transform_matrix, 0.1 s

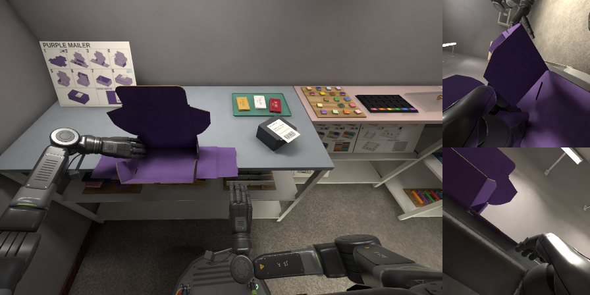R 355 -76 728, 85 -5 -52, 52 -3 85, 92, tips 15 -7 124, 21 100 125, 4 100 125, -13 101 122, -28 100 105. L 537 287 800, 51 -32 -80, 32 93 -17, 0, tips 20 -45 122, 23 -57 126, 3 -54 125, -12 -53 121, -29 -52 110. Base. Head -5 47. Camera 104 -7 1339, 63 -6 -77, -8 -100 1
right matrix: 0.057 0.522 0.851 0.355 0.998 -0.030 -0.048 -0.076 0.000 0.852 -0.523 0.728; gripper: 0.092; thumb: 0.015 -0.007 0.124; index: 0.021 0.100 0.125; middle: 0.004 0.100 0.125; ring: -0.013 0.101 0.122; little: -0.028 0.100 0.105
left matrix: -0.795 0.324 0.512 0.537 0.172 0.931 -0.322 0.287 -0.581 -0.168 -0.796 0.800; gripper: 0.000; thumb: 0.020 -0.045 0.122; index: 0.023 -0.057 0.126; middle: 0.003 -0.054 0.125; ring: -0.012 -0.053 0.121; little: -0.029 -0.052 0.110
base: 0.000 0.000 0.000
head: -0.082 0.813

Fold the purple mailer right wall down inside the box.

right matrix: 0.057 0.525 0.849 0.370 0.998 -0.030 -0.049 -0.077 0.000 0.850 -0.526 0.718; gripper: 0.096; thumb: 0.015 -0.011 0.123; index: 0.021 0.105 0.125; middle: 0.004 0.105 0.125; ring: -0.013 0.105 0.122; little: -0.028 0.103 0.103
left matrix: -0.805 0.324 0.497 0.535 0.179 0.931 -0.317 0.288 -0.566 -0.166 -0.808 0.786; thumb: 0.019 -0.067 0.111; index: 0.020 -0.040 0.118; middle: 0.004 -0.046 0.121; ring: -0.012 -0.051 0.121; little: -0.027 -0.049 0.108
